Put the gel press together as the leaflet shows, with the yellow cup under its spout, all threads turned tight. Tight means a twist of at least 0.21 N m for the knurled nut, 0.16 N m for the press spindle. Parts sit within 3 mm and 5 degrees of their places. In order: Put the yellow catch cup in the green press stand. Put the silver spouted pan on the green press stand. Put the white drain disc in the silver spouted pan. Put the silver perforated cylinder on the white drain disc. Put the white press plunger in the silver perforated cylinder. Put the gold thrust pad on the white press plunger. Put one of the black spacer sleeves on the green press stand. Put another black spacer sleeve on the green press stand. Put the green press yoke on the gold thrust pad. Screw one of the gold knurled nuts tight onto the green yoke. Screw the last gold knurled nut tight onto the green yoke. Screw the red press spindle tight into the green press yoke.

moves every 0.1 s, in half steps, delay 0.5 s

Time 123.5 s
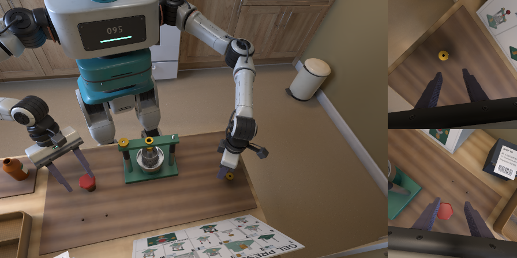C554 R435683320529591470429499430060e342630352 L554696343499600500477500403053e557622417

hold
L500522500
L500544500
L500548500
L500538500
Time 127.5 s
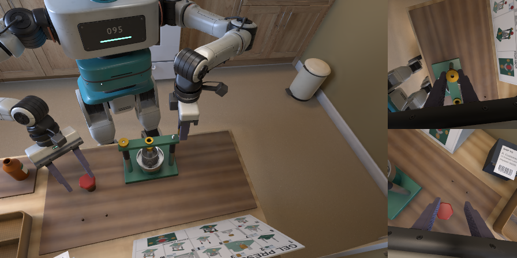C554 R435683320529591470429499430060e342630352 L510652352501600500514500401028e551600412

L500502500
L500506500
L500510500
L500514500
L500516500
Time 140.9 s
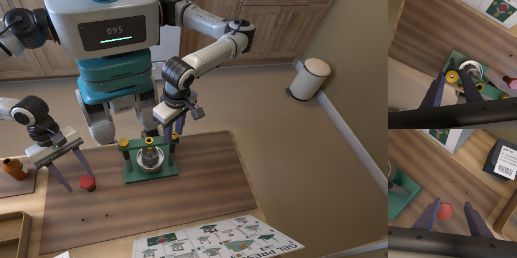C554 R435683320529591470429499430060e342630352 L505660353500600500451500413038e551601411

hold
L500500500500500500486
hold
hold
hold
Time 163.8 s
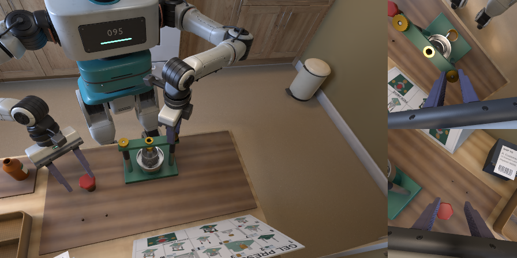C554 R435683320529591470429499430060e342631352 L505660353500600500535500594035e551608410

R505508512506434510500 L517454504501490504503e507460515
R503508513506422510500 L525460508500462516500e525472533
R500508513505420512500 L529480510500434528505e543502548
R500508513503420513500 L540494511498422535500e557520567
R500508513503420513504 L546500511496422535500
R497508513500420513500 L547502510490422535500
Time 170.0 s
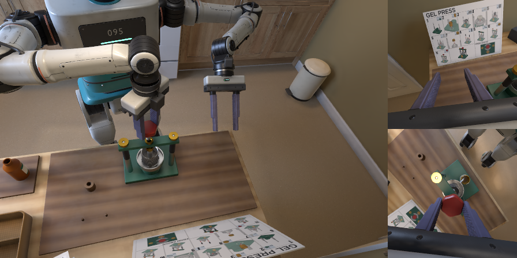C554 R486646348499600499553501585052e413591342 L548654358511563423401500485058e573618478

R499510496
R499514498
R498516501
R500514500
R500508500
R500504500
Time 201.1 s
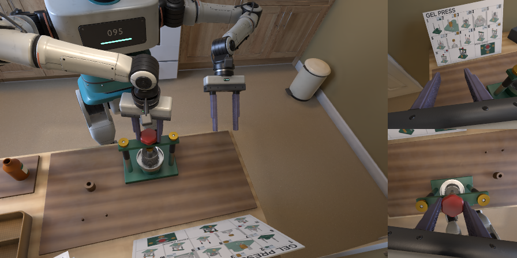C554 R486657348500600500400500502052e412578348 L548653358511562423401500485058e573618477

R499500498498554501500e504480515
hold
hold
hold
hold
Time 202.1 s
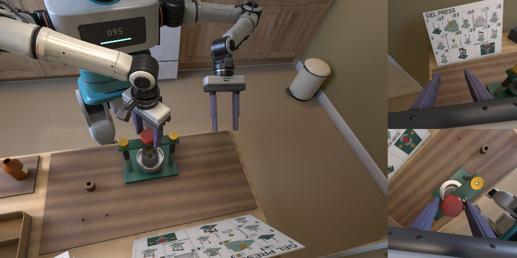C554 R486657348500600500420500560064e413573351 L548653358511562423401500485058e573617477

R457460483476446509500
R447470477469434510500
R443478475467430507500
R445486475467428504500
R451490479466428503500
R454494479466430497500
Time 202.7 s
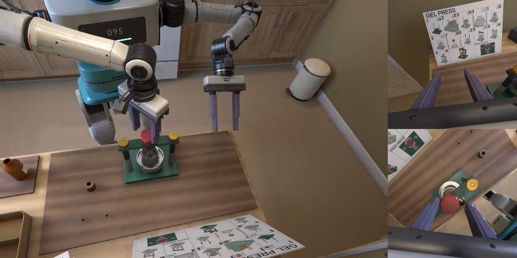C554 R483650347499600496415501553064e410570353 L548653358511562423401500485058e573617477

R455496480468430490500e378514498
R452502480470428486500e357538497
R450506484472428485500e342566502
R451510489476434484500e337588514
R454512492479438481500e340616530
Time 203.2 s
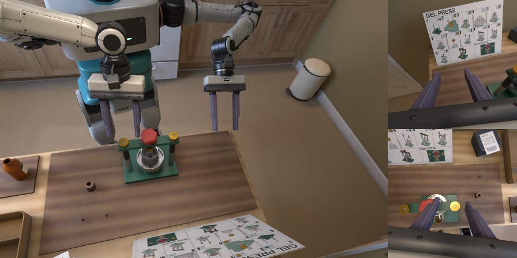C554 R469644341506594466401503489064e392564354 L548653358511562423401500485058e573617478

R458512493483444480500
R462514495487452482500
R465514496490456482500
R465514496491458484500
R468512496491458484500
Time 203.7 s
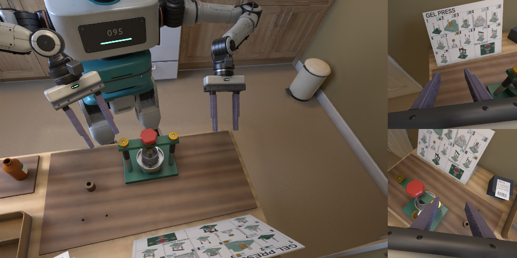C554 R456645336545579458429502429064e352577355 L548653358511562423401500485058e573618478

R475508498493464485500
R486504499495480491500
hold
R500500500
hold
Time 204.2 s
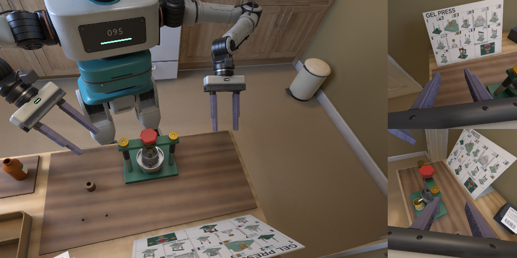C554 R446648335574563477469502405064e323611370 L548653358511562423401500485058e573618478

hold
hold
hold
hold
hold
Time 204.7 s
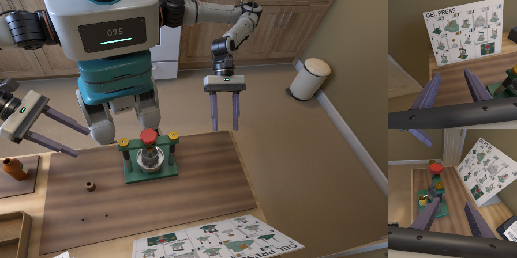C554 R442649335581557488485500401064e320619376 L548653358511562423401500485058e573618477

hold
hold
hold
hold
hold
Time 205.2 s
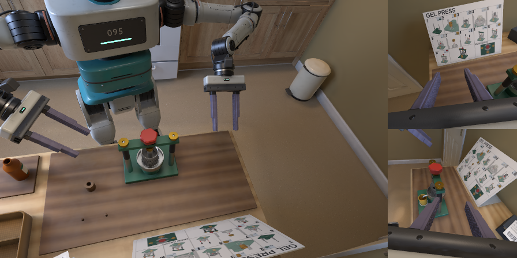C554 R442649335581557488485500401064e320619376 L548653358511562423401500485058e573618477

hold
hold
hold
hold
hold
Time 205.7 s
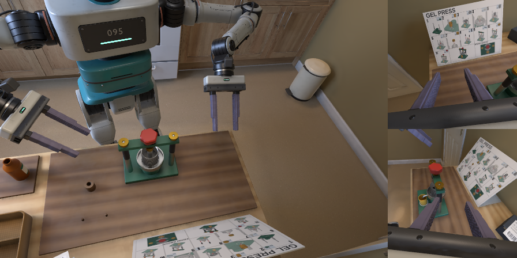C554 R442649335581557488485500401064e320619376 L548653358511562423401500485058e573618477

done
